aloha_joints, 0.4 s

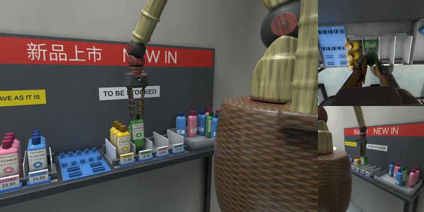R joints 2 19 37 90 0 34 23, 583 -19 186, 0 0 -100, -41 -91 0, 26. Torso joints 417. Base. Camera -35 662 368, 58 -80 -16, -81 -59 0
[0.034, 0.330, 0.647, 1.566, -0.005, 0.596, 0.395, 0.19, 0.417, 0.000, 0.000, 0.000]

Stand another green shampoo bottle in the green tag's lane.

[0.037, 0.380, 0.666, 1.541, -0.005, 0.551, 0.392, 0.14, 0.417, 0.000, 0.000, 0.000]
